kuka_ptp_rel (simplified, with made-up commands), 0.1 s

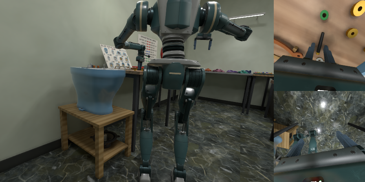R joints 57 66 -39 126 92 -114 55, 347 -297 1023, -1 0 -100, 0 -100 0, 110. L joints 55 39 -63 85 60 -92 -71, 509 246 818, 2 5 -100, -94 34 0, 30. Torso joints 393. Base. Camera -937 139 846, 98 8 -18, 9 -99 5

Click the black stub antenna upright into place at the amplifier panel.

L: PTP_REL {A1 0.76, A2 -0.73, A3 -1.53, A4 1.08, A5 -2.86, A6 -1.75, A7 2.21}
